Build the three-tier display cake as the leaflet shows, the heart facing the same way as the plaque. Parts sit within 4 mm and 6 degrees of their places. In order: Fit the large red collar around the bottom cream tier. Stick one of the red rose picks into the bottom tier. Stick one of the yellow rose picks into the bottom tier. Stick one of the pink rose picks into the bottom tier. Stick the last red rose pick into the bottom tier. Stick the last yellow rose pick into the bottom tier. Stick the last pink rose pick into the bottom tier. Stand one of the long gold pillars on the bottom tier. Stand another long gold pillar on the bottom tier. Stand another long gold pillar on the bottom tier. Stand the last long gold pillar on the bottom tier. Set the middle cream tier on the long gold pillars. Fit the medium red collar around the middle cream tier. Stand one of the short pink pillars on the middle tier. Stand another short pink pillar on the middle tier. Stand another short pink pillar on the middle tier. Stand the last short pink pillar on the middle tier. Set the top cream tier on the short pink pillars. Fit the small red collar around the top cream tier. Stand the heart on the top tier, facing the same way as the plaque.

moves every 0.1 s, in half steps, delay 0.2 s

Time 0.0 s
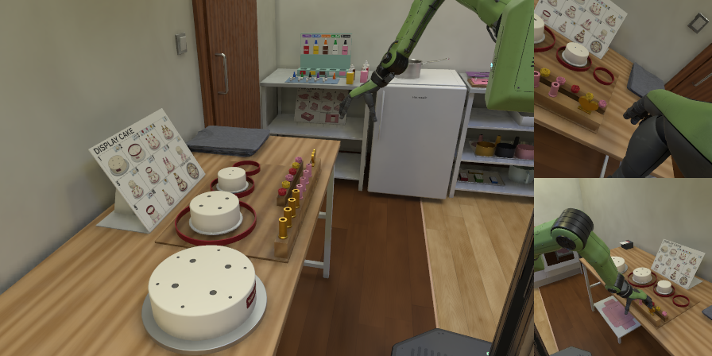C527 R576613600500600500408500539096t515488623i521606624m504606625r487607622e636502596

hold
E490501
E465502
R499498498 E432504
E405505
E396505
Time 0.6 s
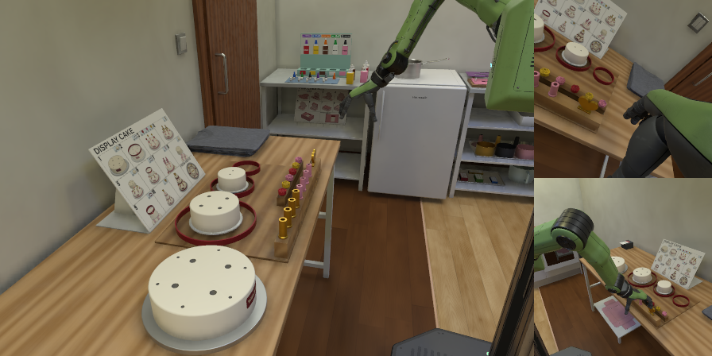C527 R576613600500600500408500539096t515488623i521606624m504606625r487607622e636502596

E407505
E436503
R500500500
hold
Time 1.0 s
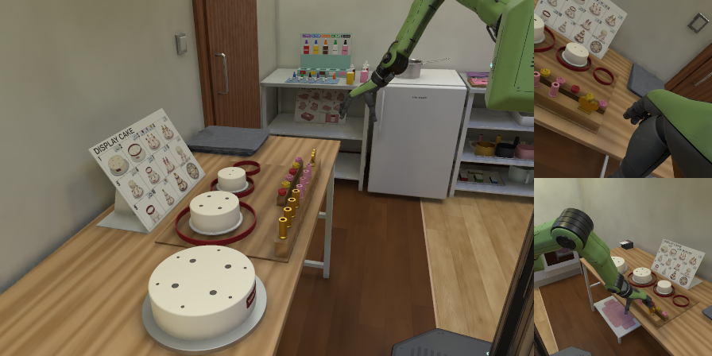C527 R576613600500600500408500539096t515488623i521606624m504606625r487607622e636501596

hold
R500500500
hold
hold
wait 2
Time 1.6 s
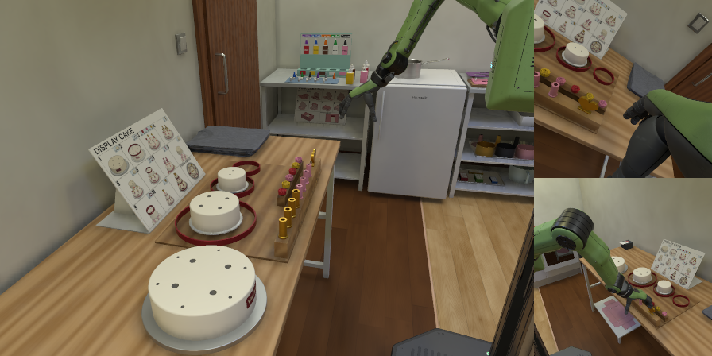C527 R576613600500600500408500539096t515488623i521606624m504606625r487607622e636501596

R500500500i501500500m501500500r500484501
Ri502500500r500456492
Ri502500500m502500500r502438465
Rr503453448
Rr502479458
hold
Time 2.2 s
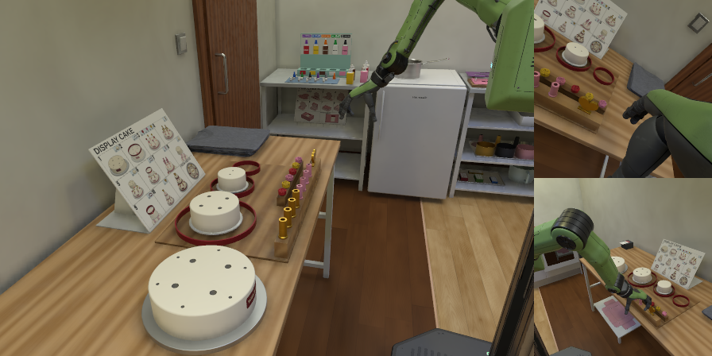C527 R576613600500600500408500539096t515488623i523605624m505606625r488561612e636501596

Rr500499493
Rr500500496
R500494500e500494500
R500480500e500482500
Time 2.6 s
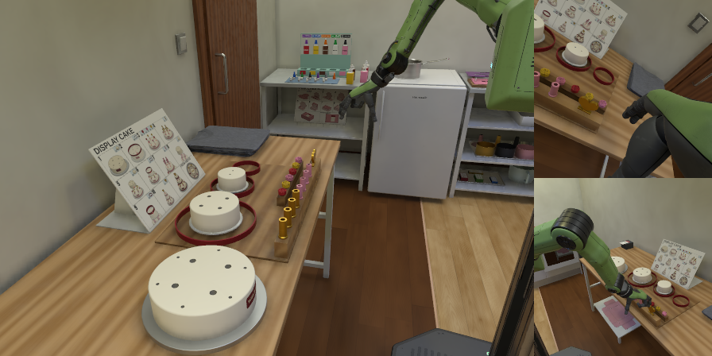C527 R576613600500600500408500539096t515488623i523606624m506606625r490540569e636501596

R500464500e501466501
R501450499e507458501
R501442499e516454503
R501446499e511454502
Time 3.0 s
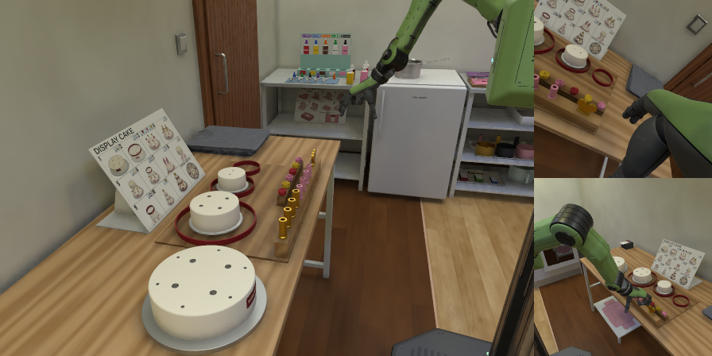C527 R576609600500600500408500539096t515488623i523606624m506606625r490540567e636498596

R501450499e504456501
R501452499e500456500
R500452500e503456500
R500452500e500456500
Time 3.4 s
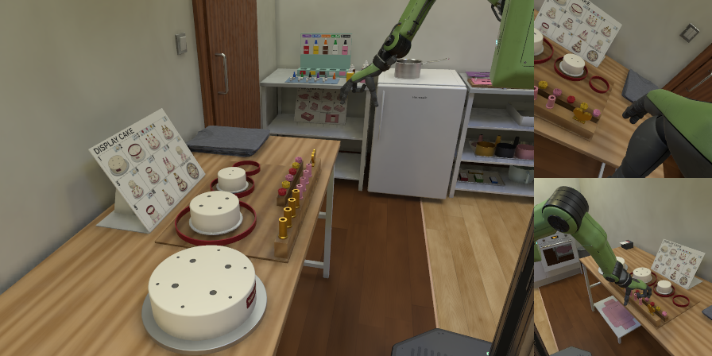C527 R576598600499600500408499538096t515488623i523606624m506606625r490540567e638487596

R503460500e493456499
R503472500e487466496
hold
hold
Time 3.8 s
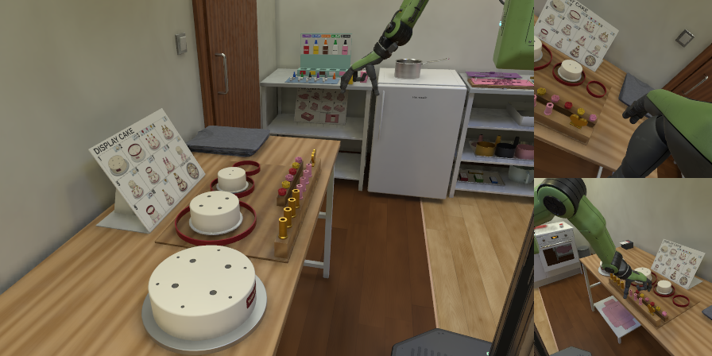C527 R576588600499600500408499539096t515488623i523606624m506606625r490540567e637478596

hold
hold
hold
R523508513500492500500t500505501i500491501m500494500
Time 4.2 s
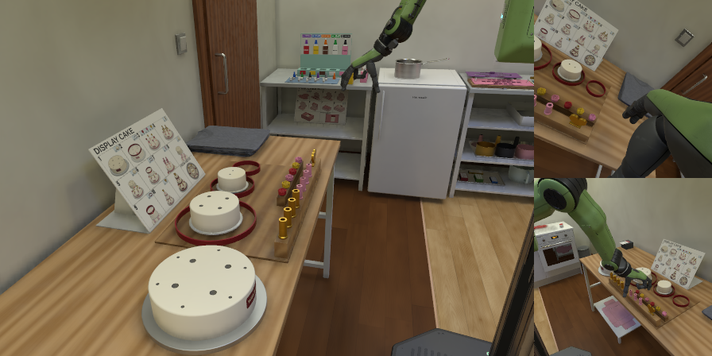C527 R576587600500600500408500539096t515488623i523606624m506606625r490540567e636476596

R548522527500486500500t500512501i500485501m500488500
R570534542500480503500t500511501i501486500m500488500
R580544548500478506500t500513500i501489500m500488500
R583550548500476508500t500512500i500488500m500488500
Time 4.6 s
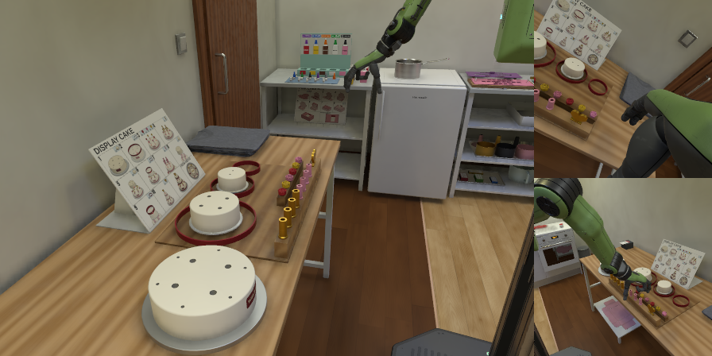C527 R581589603500600500406500534090t515493624i523596626m506600625r490540567e645480598

R582552544502478510500t500512500i500487500m500488500
R581554538503480511500t500512500i500488500m500488500
R584556535502482513500t500511500i500488500m500488500
R588558531502488513500t500510500i500495500m500488500
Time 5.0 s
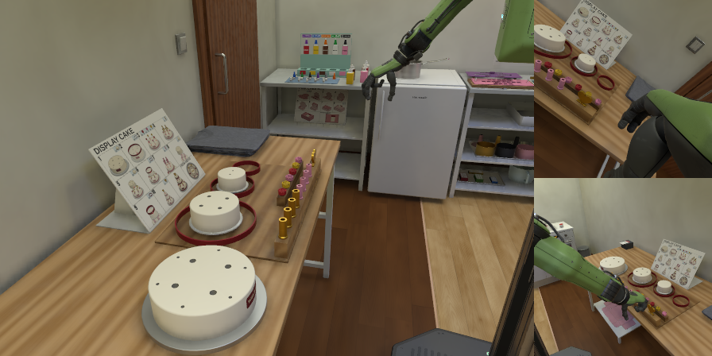C527 R598599613494600500402495518059t515509624i524580625m506585625r490540567e672497600

R591556528502492513500t500509500i500495500m500493500
R590556522502494513500t500504500i500497500m500495500
R593554516502498513500t500503500m500497500
R594554512502502513500t500499500i500499500m500499500
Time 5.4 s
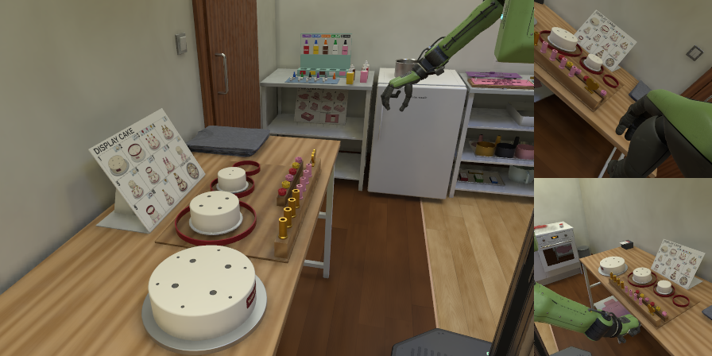C527 R617611620485599500402485508034t515521624i524570625m506571625r490540567e689514594

R594552506502506510500t500507499i499496499m500496499r500501498
R589548505502508507500t500503500i500499500m500499500r500500499
R581542503500510506500t500506499i500497499m500497499r500500499
R567534501500510503500t500499500i500502500m500501500r500500501
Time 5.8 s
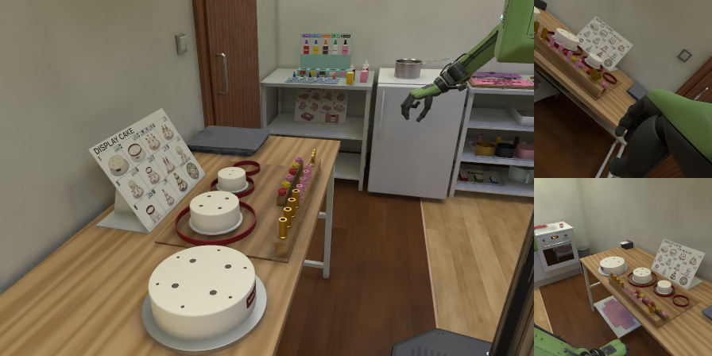C527 R636622623476597502403475509028t515524624i524567625m506568625r490540566e700528584

R548526500501508501500
R524512500i500502501
hold
R500500500
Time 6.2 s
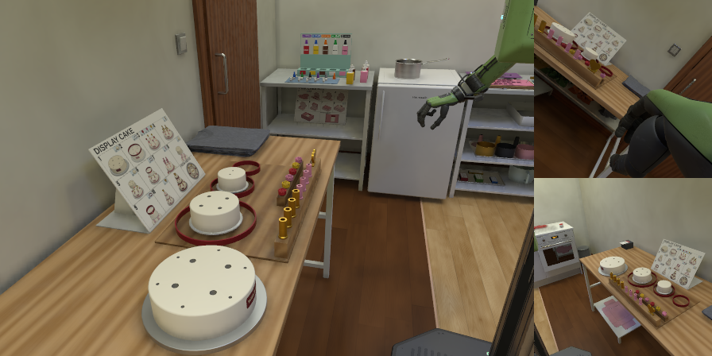C527 R651630623473596504405472515025t515527624i523567625m506567625r490540566e704536577

hold
hold
B502500505
B504500513
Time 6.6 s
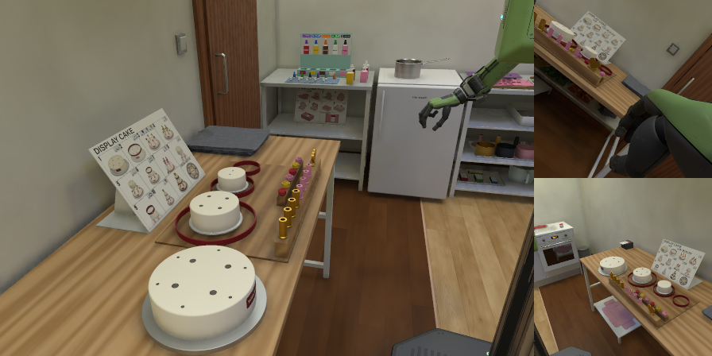C527 R652631623473596505405472515026t515526624i523567626m506567625r490540566e704537577

B508500524
R494500500 B511500534
B514501545
R494498500 B517501555
